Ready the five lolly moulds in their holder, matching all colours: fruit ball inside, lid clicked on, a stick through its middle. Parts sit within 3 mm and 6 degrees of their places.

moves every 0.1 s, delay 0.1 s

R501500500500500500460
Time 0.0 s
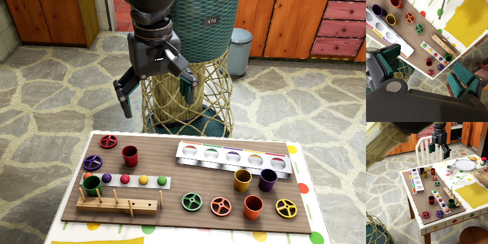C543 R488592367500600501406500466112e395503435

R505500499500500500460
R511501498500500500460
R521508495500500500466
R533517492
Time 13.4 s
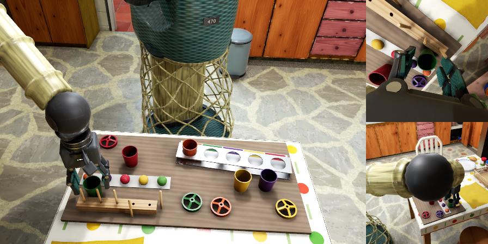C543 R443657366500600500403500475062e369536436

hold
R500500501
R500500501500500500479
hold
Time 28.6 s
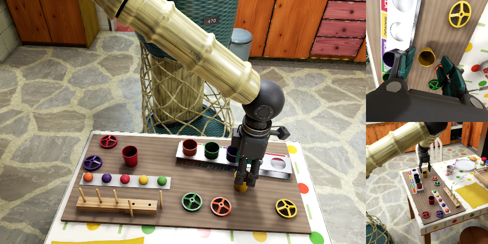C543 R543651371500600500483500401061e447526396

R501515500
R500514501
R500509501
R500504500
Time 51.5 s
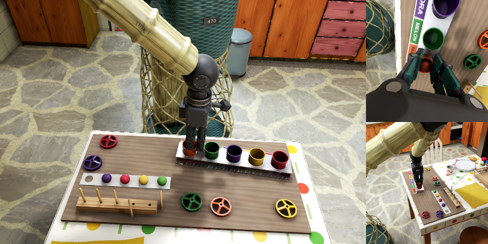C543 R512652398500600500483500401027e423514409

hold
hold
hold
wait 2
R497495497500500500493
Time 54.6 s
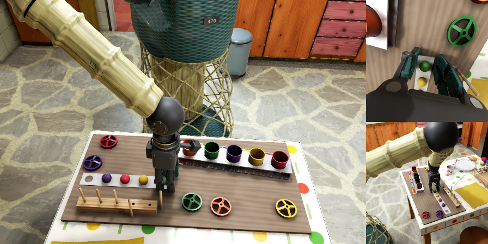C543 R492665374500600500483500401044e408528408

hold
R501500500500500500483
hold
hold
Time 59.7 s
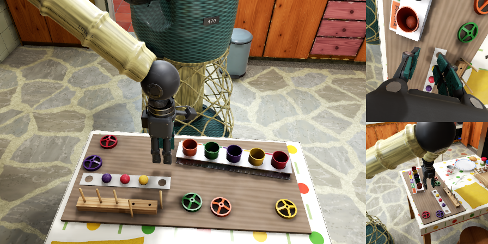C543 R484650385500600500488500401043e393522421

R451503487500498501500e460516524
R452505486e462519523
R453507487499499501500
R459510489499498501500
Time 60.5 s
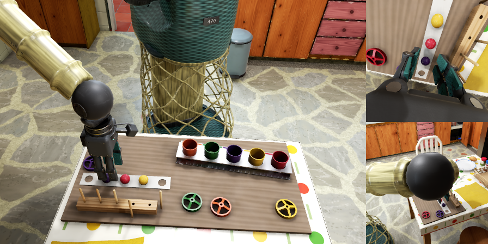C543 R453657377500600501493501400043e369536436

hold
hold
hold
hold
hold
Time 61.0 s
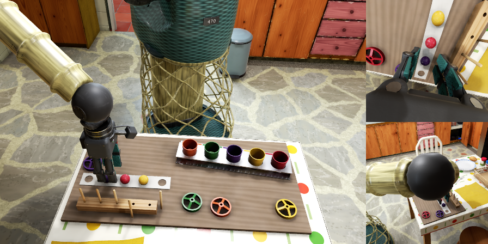C543 R453658377500600500493500400043e370536436

hold
R500506501
R500513501
R500515500
R501514500
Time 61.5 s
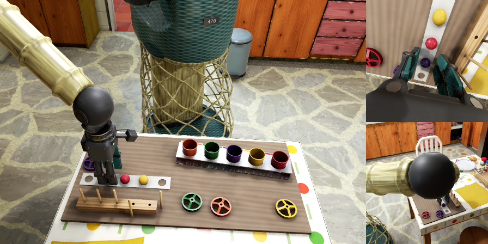C543 R453663377500600500493500400043e371537434

R501509500
R501504500
R500501500
R500500501
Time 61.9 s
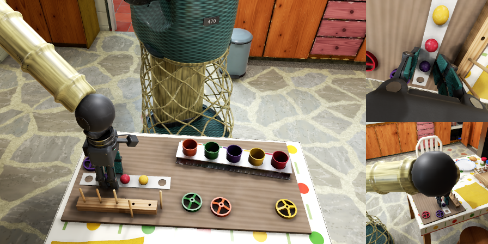C543 R453665377500600500493500400043e372537432

hold
R501499500500500500484
hold
hold
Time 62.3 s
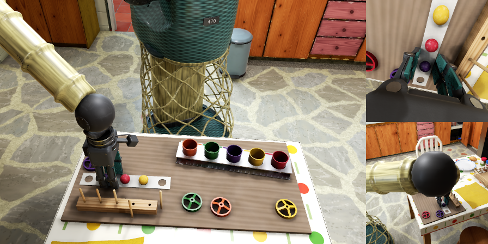C543 R453665377500600500493500400027e372537432

hold
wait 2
R500492501e495501505
R502483501499501500500e494498508
R510473502e499490506
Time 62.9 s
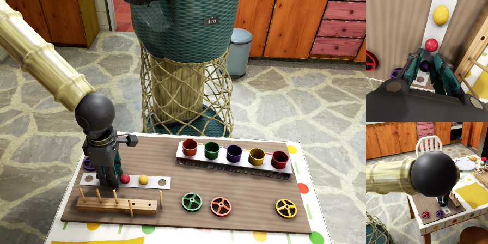C543 R453663377500600500493500400027e371537434

R520470505500501500500e508484500
R533477507e521480489
R544488508501501501500e534479477
R549494509501502501500e541480472
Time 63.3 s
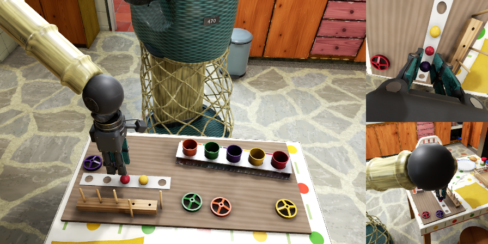C543 R464652379500600500492500400027e380528429

R551495510e541482474
R550495511500501499500e541484476
R550495510500501499500e542485478
R551495509500502499500e544487479
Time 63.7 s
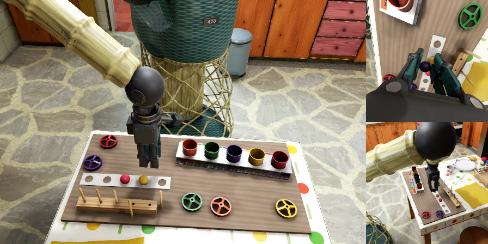C543 R486650383499600500489500401027e399520418

R550495510e544489481
R550494510500501499500e544490482
R550495510500501499500e545491484
R551496510500501499500e546493486
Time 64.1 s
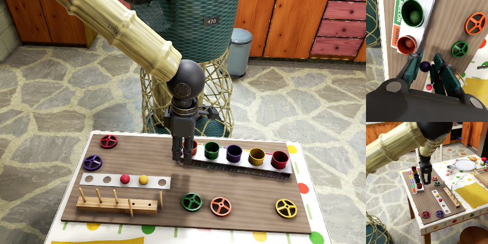C543 R508648387499600500487500401027e420515409

R551496509500502499500e546493488
R550496510e546495489
R549497509500501500500e545497490
R544500508500501500500e541501491
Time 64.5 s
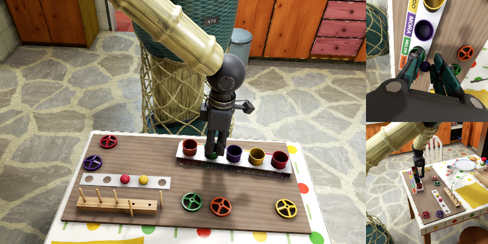C543 R530646390499600500485500401027e441513404

R537502507500502499500e534501494
R522505505e522502496
R508506502
R501505500
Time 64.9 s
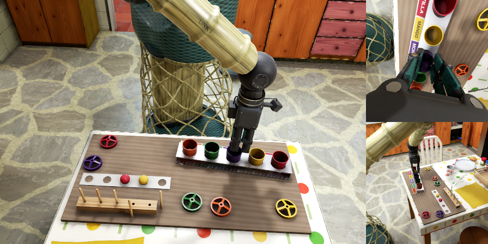C543 R543648393499600500483499401027e452514402

hold
R501500500
R501500500
hold
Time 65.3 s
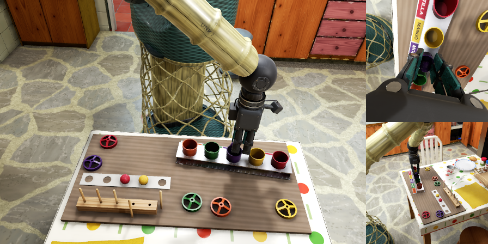C543 R544649393499600500483500401027e452514402

hold
hold
hold
R500505500
R500510500
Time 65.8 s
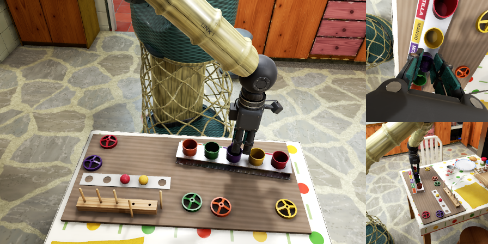C543 R544649393500600500483500401027e453514401

R501509500
hold
R500500501
hold
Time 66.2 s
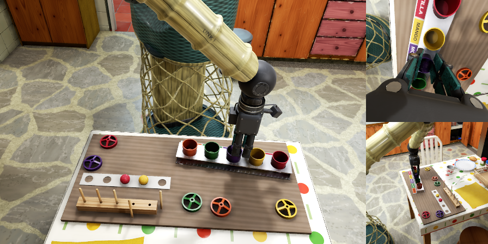C543 R544652393499600500483500401027e454515401

R500500500
hold
hold
R500500500500500500524
hold
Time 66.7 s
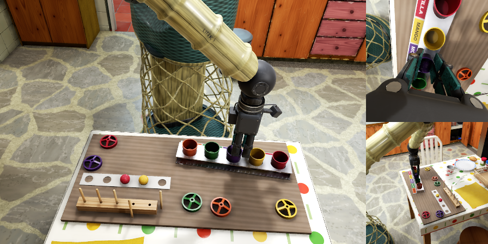C543 R544652393499600500483500401027e454515401

hold
hold
hold
hold
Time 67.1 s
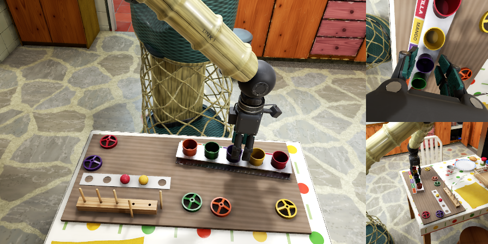C543 R544652393499600500483500401051e454515401

R494495499500500500492
R486491496
R472491492e469499505
R460495488e457502506
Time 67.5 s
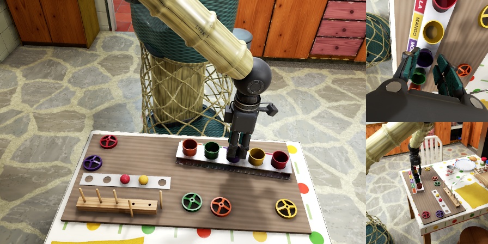C543 R537649391499600500483499401043e446514402

R453498486e453503508
R451499486e452503510
R451500486e453505512
R452502486e455507513
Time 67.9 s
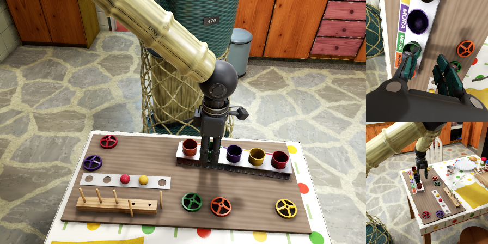C543 R516649385500600500483500401043e424516407

R451503486e455508514
R451503486e456509515
R452505486e459511516
R453507486e461513516
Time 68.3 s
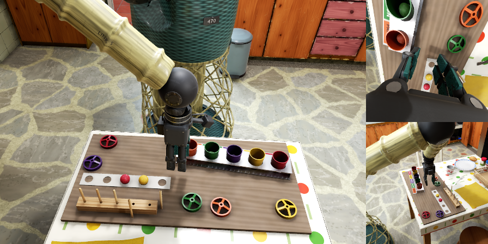C543 R494651379500600500483500401043e404521414

R458511488e468513513
R467513490e477512509
R481512494
R493510498
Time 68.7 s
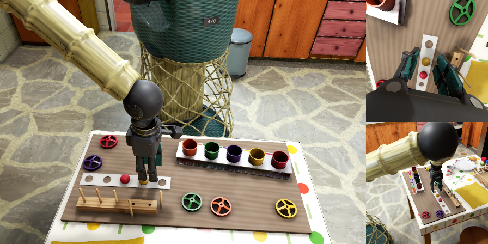C543 R479656375500600500483500401043e393526419

R499506499
hold
R501500500500501500500
hold
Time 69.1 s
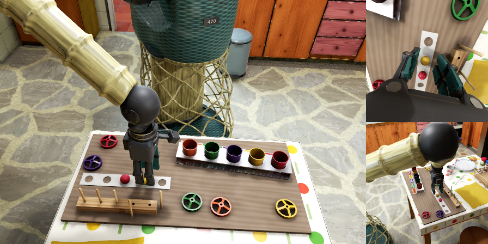C543 R478658375500600500483500401043e394527418

hold
hold
hold
R500506500
R500512500
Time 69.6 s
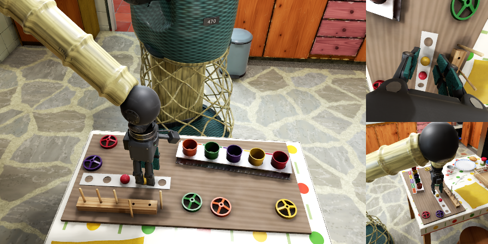C543 R479659375500600500483500402043e394527418

R500515501
R501514501
R501509500
R500504500
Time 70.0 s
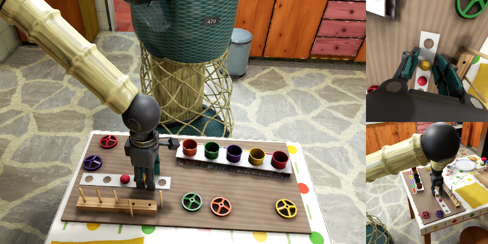C543 R479665375500600500483500402043e397529415

R500502501
hold
hold
R501499500500500500483
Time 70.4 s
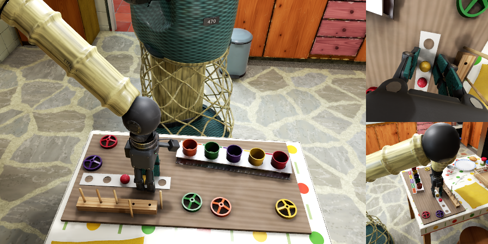C543 R479665375500600500483500402043e397529415

hold
hold
hold
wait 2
R505493502e499499501
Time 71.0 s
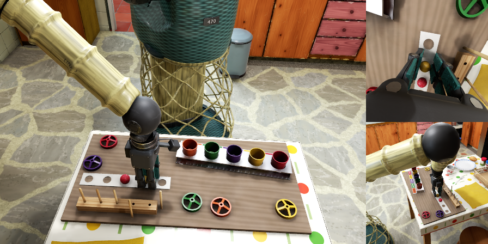C543 R479665375500600500483500402026e397529415

R512486503e503495500
R527482506e517488495
R542482509e531485489
R550483510e539485486
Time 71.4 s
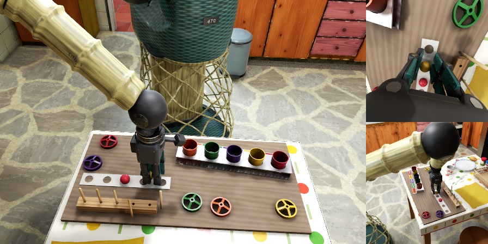C543 R487659377500600500483500402026e404525412

R552484510e542486486
R551486511e543487487
R552487511e543489488
R552488510e544491489
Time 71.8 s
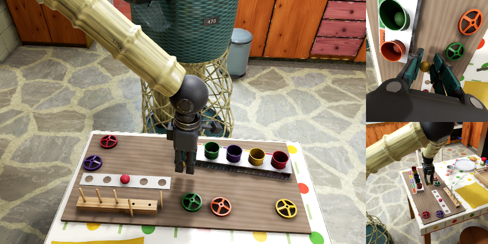C543 R510653381499600500483500402026e423518406

R552488510e544492491
R552488511e544492493
R553489511e544495493
R553491511e544497494
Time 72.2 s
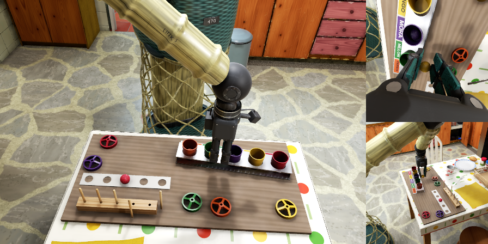C543 R533648385499600500483500402026e444515402

R551493510e544498496
R547498510e542502496
R540503508500500500500e537505496
R524507505
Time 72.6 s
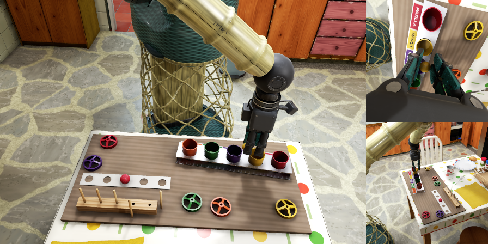C543 R555646389499600500483500402026e463515400

R509510502
R501506500
R500503500
hold
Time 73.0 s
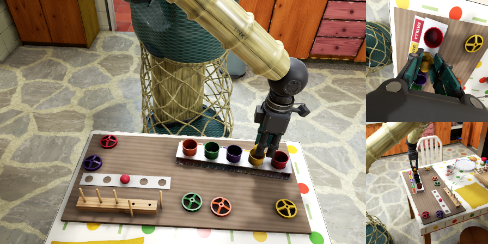C543 R560649390499600500482500402026e466517399

hold
hold
hold
hold
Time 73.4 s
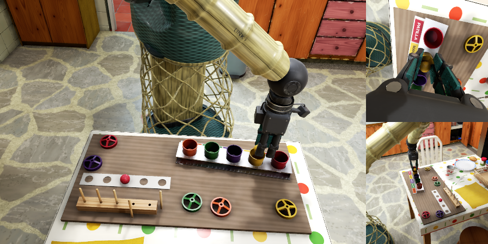C543 R560649390499600500483500402026e466517399

hold
hold
hold
R499500500
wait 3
R501505501
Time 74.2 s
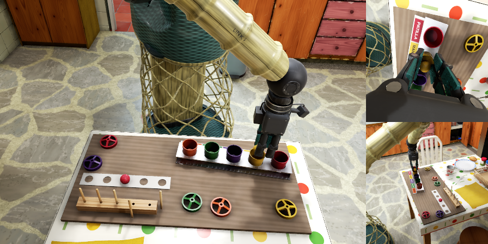C543 R559649390499600500482500402026e466517399

R501510501
R500509500
R500504500
hold
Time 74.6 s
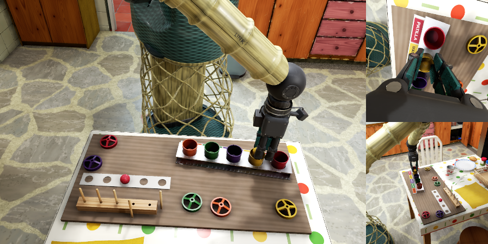C543 R559652390499600500482500402026e468518399

hold
hold
R500500500500500500524
hold
hold
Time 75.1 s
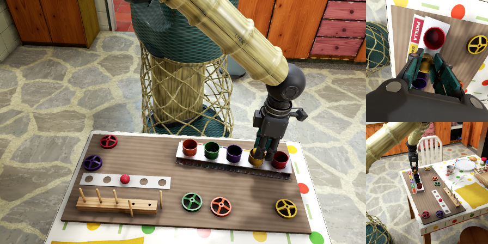C543 R559652390499600500483500402038e468518399

hold
hold
hold
R493495499500500500493
R484492497e480496501
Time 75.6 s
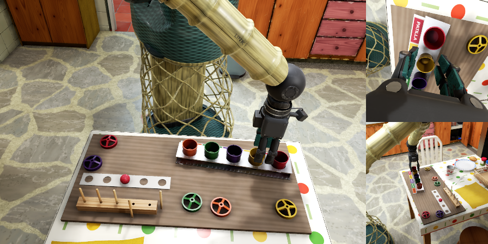C543 R559652390499600500483500402050e466518399

R469492495e467496502
R456494493e457495505
R450496492e452496507
R448498492e450498508
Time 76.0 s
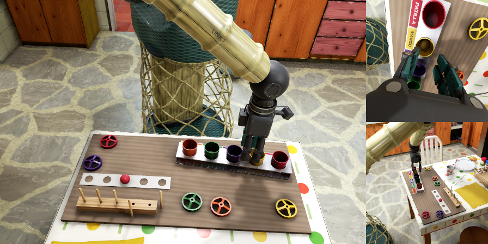C543 R544649387500600500482500402043e448516401

R447500491e450500509
R448501491e451502510
R448501491e452503512
R447501492e451504514
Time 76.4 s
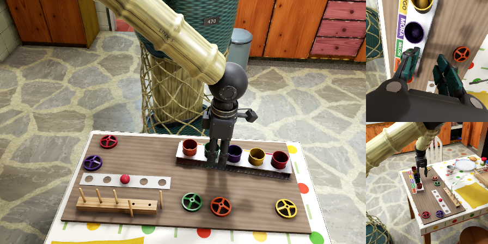C543 R520649384500600500483500402043e426517406

R448501491e452505516
R448502491e453507518
R449503491e453509520
R448503491e454511521
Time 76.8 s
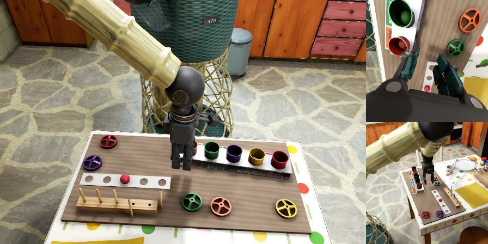C543 R497650381500600500483500402043e404521415

R448504491e454511523
R449506491499500500500e458514523
R455509492e465515520
R463511493e474514515
